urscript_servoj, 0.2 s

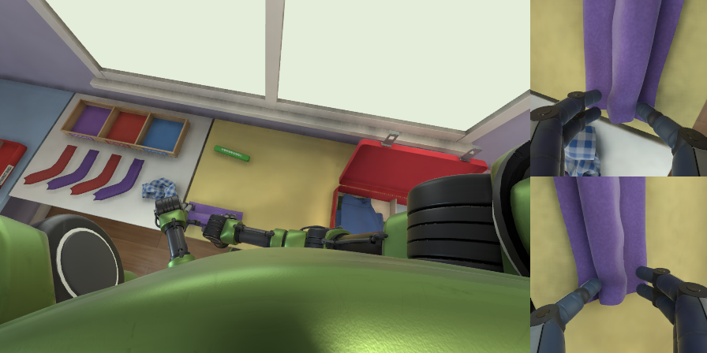R joints -71 4 71 11 -75 86, 251 127 37, 47 -15 -87, 83 -27 50, 41, tips 0 -30 146, 12 29 147, -12 28 146. L joints 20 -21 95 -13 -87 -34, 310 307 36, 38 -5 -92, -88 28 -38, 41, tips 0 30 146, 12 -28 147, -12 -28 147. Torso joints 761. Base. Head -6 69. Camera 87 -4 1001, 36 -4 -93, -10 -100 0
servoj([-1.2419, 0.0627, 1.2450, 0.1840, -1.3112, 1.5046]) # right
rq_move(172) # right
set_thumb([0.000, -0.030, 0.146]) # right
set_index([0.012, 0.029, 0.147]) # right
set_middle([-0.012, 0.028, 0.146]) # right
servoj([0.3499, -0.3635, 1.6574, -0.2349, -1.5127, -0.5857]) # left
rq_move(173) # left
set_thumb([0.000, 0.030, 0.146]) # left
set_index([0.012, -0.028, 0.147]) # left
set_middle([-0.012, -0.028, 0.147]) # left
set_torso([0.761])
set_base([0.000, 0.000, 0.0000])
set_head([-0.0979, 1.2010])

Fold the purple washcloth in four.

servoj([-1.2442, 0.0591, 1.2541, 0.1837, -1.3161, 1.5076]) # right
rq_move(173) # right
set_thumb([0.000, -0.029, 0.146]) # right
set_middle([-0.012, 0.029, 0.146]) # right
servoj([0.3556, -0.3670, 1.6625, -0.2360, -1.5134, -0.5915]) # left
set_thumb([0.000, 0.029, 0.146]) # left
set_index([0.012, -0.029, 0.147]) # left
set_base([0.000, 0.000, -0.0001])
set_head([-0.0959, 1.2001])
